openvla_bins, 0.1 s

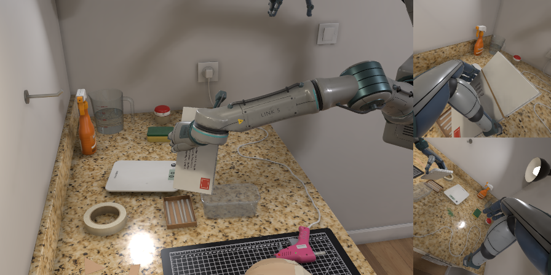R 257 -381 1304, 0 88 48, -99 5 -10, 93, tips 15 -10 122, 21 103 119, 4 105 123, -13 105 119, -28 101 98. L -24 4 1132, 31 28 91, 93 11 -35, 93, tips 14 17 120, 22 -109 117, 4 -107 122, -12 -107 118, -28 -97 101. Camera 756, 0 -88 -48

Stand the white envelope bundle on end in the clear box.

128 128 128 128 128 128 255 128 128 128 128 128 128 128 128 128 128 128 128 128 128 128 134 128 124 140 124 122 255 128 128 128 128 128 128 128 128 128 128 128 128 128 128 128
